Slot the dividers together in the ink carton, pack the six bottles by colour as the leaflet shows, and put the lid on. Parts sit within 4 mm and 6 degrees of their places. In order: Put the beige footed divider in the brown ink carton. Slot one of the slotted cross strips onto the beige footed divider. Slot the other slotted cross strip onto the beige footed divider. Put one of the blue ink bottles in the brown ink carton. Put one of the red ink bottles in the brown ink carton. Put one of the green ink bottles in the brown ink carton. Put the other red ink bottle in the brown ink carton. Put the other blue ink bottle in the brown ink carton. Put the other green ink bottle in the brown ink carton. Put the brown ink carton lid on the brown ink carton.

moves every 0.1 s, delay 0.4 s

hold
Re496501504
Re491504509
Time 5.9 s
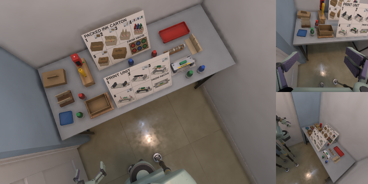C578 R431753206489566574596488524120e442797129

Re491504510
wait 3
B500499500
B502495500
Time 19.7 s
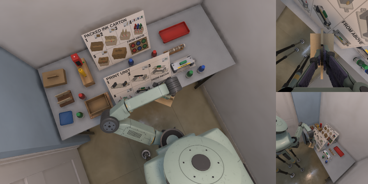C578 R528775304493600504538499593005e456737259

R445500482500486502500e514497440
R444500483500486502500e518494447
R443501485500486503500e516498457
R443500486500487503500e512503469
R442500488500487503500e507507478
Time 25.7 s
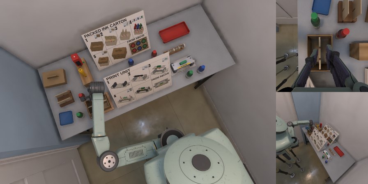C578 R420789298469594488462500592027e455738217

R448504511496499510500
R454505510497498508500
R464506509499498504500
R475505506500498502500
R489503503501499501500
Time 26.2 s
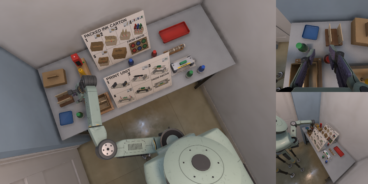C578 R394789304448583480465500593040e453737230

hold
hold
hold
hold
R494513497500499500500
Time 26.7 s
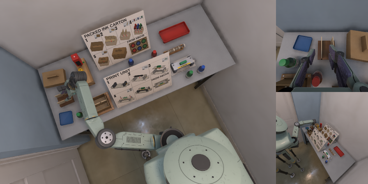C578 R378791308444579476461500592040e451742241

R488525493500499500480
R488528493
R491522496
R495516498
R496512499
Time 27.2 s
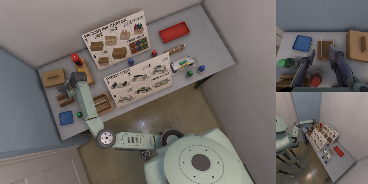C578 R377792307443579476460500592040e451742240

R497508498
R498504499
hold
R500501500
R500501500500500500480
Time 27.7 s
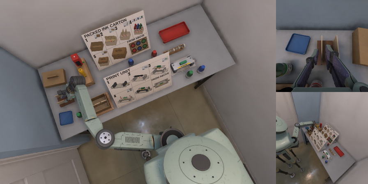C578 R372803305444579476460500592020e449748240

hold
hold
hold
hold
hold
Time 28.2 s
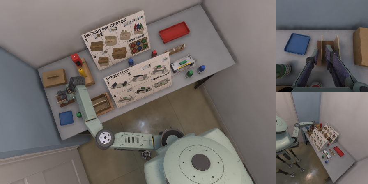C578 R372805304444579476460500592020e449749240

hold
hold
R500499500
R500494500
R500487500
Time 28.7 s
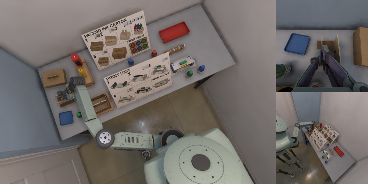C578 R372805305444579476460500592002e449749240

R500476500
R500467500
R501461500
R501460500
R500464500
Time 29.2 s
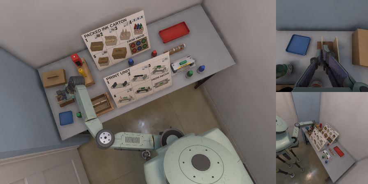C578 R372801305444579476460500592004e449748240

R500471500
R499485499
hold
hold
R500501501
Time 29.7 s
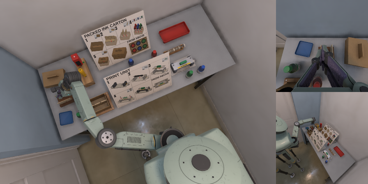C578 R372782305444579476460500592000e452739241

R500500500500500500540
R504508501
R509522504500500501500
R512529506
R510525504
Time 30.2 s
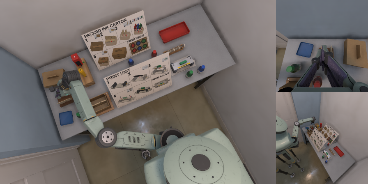C578 R372779305444579476460500592000e453738242

R507515502500499499500
hold
R501501501
hold
hold
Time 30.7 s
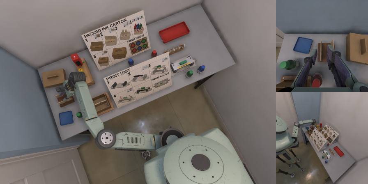C578 R376790306443578475460500592033e451741240

R498508499
R495520498500501500480
R493527496
R493525497
R494519497
R495513498
R497508499
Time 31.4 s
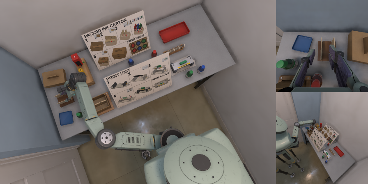C578 R376794306444579475460500592038e451743240

R498505499
hold
R500501500
R500500500500500500480
hold
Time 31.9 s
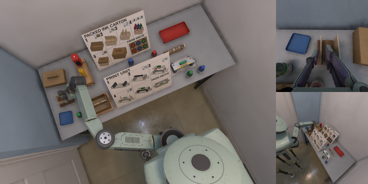C578 R373804305443579476460500592020e449748240

hold
hold
hold
hold
hold
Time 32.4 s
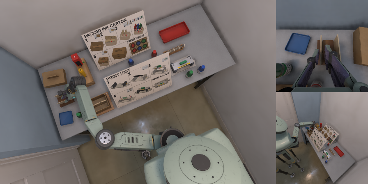C578 R373804305443579476460500592012e449748240

R500497500
R501491500
R500481500
R500471500
R500464500
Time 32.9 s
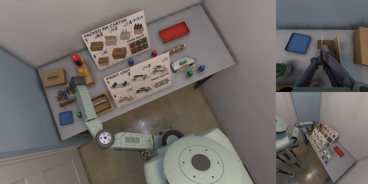C578 R373804305443579476460500592002e449748240

R500459500
R500462500
R500467501
R500480500
hold
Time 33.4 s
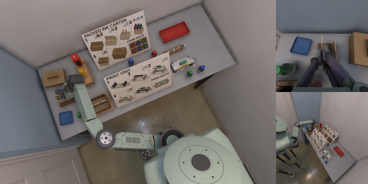C578 R373793305443579476460500592002e451743240

hold
hold
hold
hold
hold
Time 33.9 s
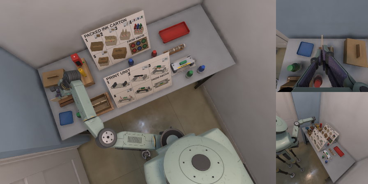C578 R373779305443579476460500592002e453737242

hold
R502499499500505500500
R505498498500510500500e498503481
R509495495500515500500e498506469
R512494494500517500500e501503464
R514493493500519500500
R516493493500520500500
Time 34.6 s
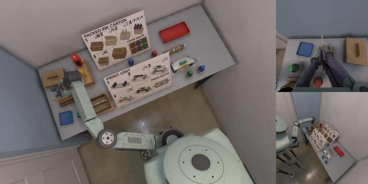C578 R373779305442579478465500594002e453737240

R517494494500519500500
R518496494500519500500
R519497494500520500500
R520498493500519499500
R521499493500519499500
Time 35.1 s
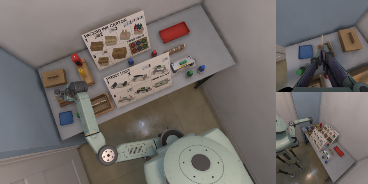C578 R381775301437578500500500600002e455737218

R523500494500520499500
R523501494501520500500
R523501493501519500500
R523501493500519499500
R524501493500519499500
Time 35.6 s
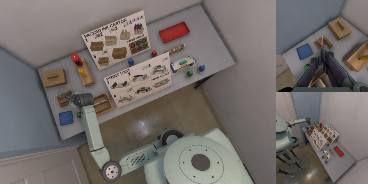C578 R391774298440578519531500595002e458739204

R524502494500519499500
R524503493500520499500
R524503494500520499500
R524503494500520499500
R524504493499519499500
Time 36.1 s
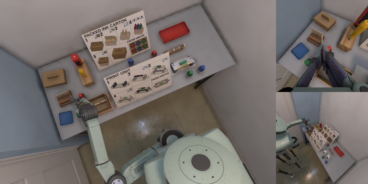C578 R404775294451578539562500578002e464746189

R523507493499519499500
R518509495499515499500
R513510496499510499500
R507506498500505499500
hold
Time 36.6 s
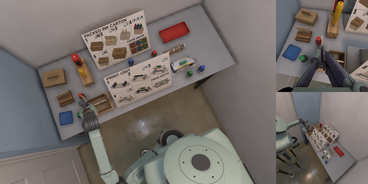C578 R417776291468578553585500552002e469756179

hold
hold
R502509499504500502500
R503517498507500504500
R503519498506500503500
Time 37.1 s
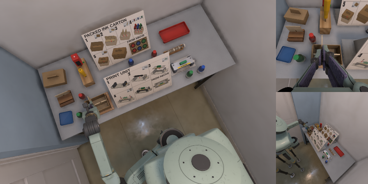C578 R421779289476579557591499540002e470762176

R501514500
R500511500
R500508499
R501505498
R501504498
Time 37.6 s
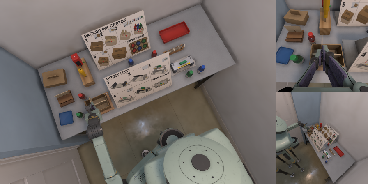C578 R422785289473573562591499540002e473769173

R500506500498500499500
R499509502496500498500
R499512504495500498500
R498515504495500498500
R499517502
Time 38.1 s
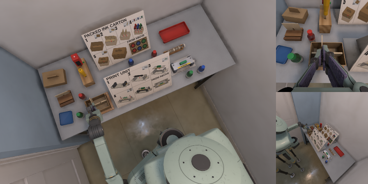C578 R422789288473574562591499540002e474772172

R500517501
R500517500
R500517500
R500514500
R500511500
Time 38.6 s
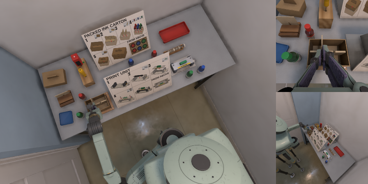C578 R422796290476579557591499540002e471770175

R500508500499500500500
R500506500
hold
hold
R500502500
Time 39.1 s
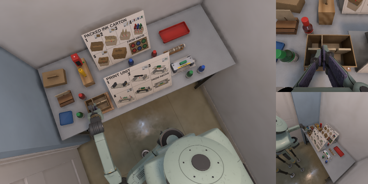C578 R422803290476579557591499540002e472775174

hold
R500502500500500499510
R500502500500500499508
hold
R499502500499500500500
R500500500
R501488498
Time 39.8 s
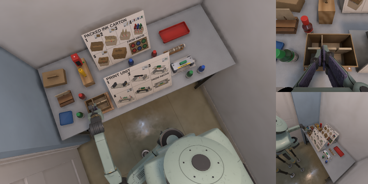C578 R422804290476579557592499540003e472775174

R502474496500499500500
R500464495500496500500
R498465497501492500526
R491474503501487501500
R485487508501483501500
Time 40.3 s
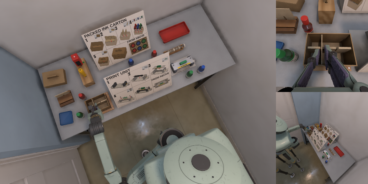C578 R422803290476579557592499540014e472774174

R479494512501481501500
R478496512501480501500
R478496513501480501500
R477497513500481501500
R476498515500480501500
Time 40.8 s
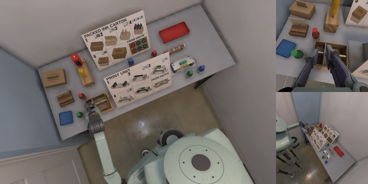C578 R419788290465578552583499556027e471763176

R475499515500480500500
R475499515500480500500
R474499515499480500500
R475500515499480499500
R475500516499480498500
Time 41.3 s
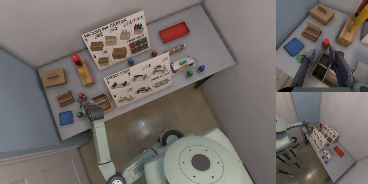C578 R406786298447577535555499584040e461752191

R475500516499481498500
R474501516499481498500
R474502515499480497500
R476503515500480497500
R478504515500481496500
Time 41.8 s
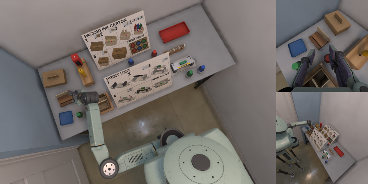C578 R393786305440579516525499597040e454747208

R480506514500481496500
R483508512501481496500
R485509511501482496500
R487509510501486496500
R490508508501490497500
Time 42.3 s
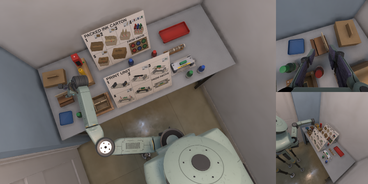C578 R380787313444583494489500599040e450746234

R494505504500495499500
R498501501500498500500
R500500500
hold
R499503499
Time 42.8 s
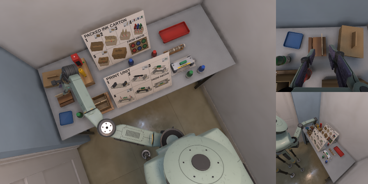C578 R373791319454587481462500592040e451750256

R495513496
R491523494500500500480
R490525494
R493521496
R496516498
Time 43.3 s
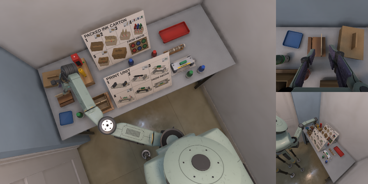C578 R372791319454587480460500592040e451750257

R497511499
R498507500
R499504500
R499502500
hold
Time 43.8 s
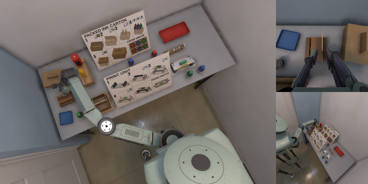C578 R368802316455587480460500592022e450756256

R500500500500500500480
hold
hold
hold
hold
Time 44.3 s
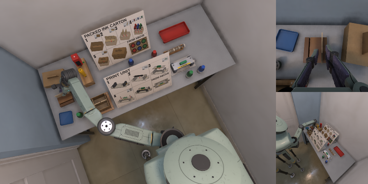C578 R367804316454587480460500592020e450757256

hold
hold
hold
R500497500
R500492500
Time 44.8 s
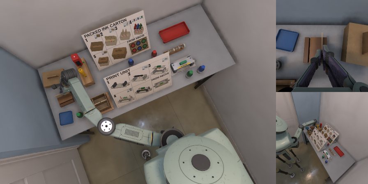C578 R368804316454587480460500592003e450757256

R500482500
R500472500
R500464500
R500459500
R500461500
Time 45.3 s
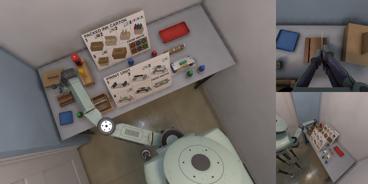C578 R368803316454587480460500592002e450756256

R500467500
R500478500
R500490500
hold
hold
